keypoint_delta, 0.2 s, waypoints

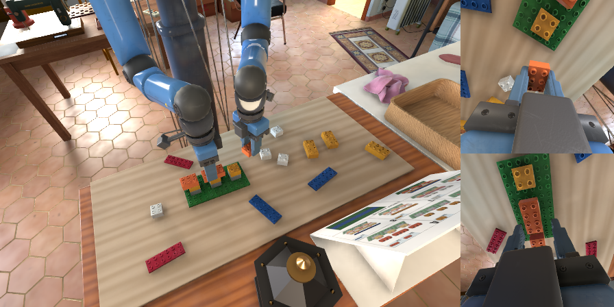R -99 530 410, 1 100 0, 37 0 -93, 48. L 21 543 494, 0 100 0, -66 -1 76, 31. Base. Camera 1432, -6 75 66, 100 7 0

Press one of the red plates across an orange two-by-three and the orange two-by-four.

R478497457499501501499501501 L469501470523501478476500519 B500500500
